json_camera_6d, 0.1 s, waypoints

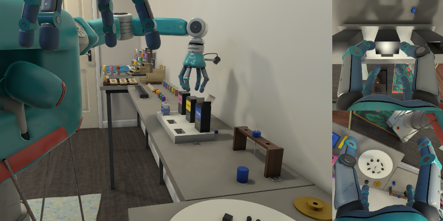R -86 -79 288, -1 97 25, 15 -25 96, 126, tips 0 -73 123, 72 0 123, 0 72 123, -72 0 123. L 97 -86 986, -7 97 23, 85 18 -50, 54, tips 0 38 125, 39 0 126, 0 -30 123, -30 0 123. Base. Camera 321, 1 -97 -25
{"right": {"position": [-0.086, -0.079, 0.288], "rotation": [-0.989, -0.051, 0.140, 0.149, -0.249, 0.957], "gripper": 0.126, "thumb": [0.000, -0.073, 0.123], "index": [0.072, 0.000, 0.123], "middle": [0.000, 0.072, 0.123], "ring": [-0.072, 0.000, 0.123]}, "left": {"position": [0.097, -0.086, 0.986], "rotation": [0.530, -0.156, 0.834, 0.845, 0.179, -0.504], "gripper": 0.054, "thumb": [0.000, 0.038, 0.125], "index": [0.039, 0.000, 0.126], "middle": [0.000, -0.030, 0.123], "ring": [-0.030, 0.000, 0.123]}, "base": [0.000, 0.000, 0.000]}

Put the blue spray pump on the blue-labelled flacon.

{"right": {"position": [-0.085, -0.079, 0.287], "rotation": [-0.989, -0.049, 0.140, 0.148, -0.248, 0.957], "gripper": 0.126, "thumb": [0.000, -0.073, 0.123], "index": [0.072, 0.000, 0.123], "middle": [0.000, 0.072, 0.123], "ring": [-0.072, 0.000, 0.123]}, "left": {"position": [0.099, -0.096, 0.984], "rotation": [0.175, -0.235, 0.956, 0.984, 0.057, -0.166], "gripper": 0.047, "thumb": [0.000, 0.030, 0.123], "index": [0.030, 0.000, 0.123], "middle": [0.000, -0.030, 0.123], "ring": [-0.030, 0.000, 0.123]}, "base": [0.000, 0.000, 0.000]}
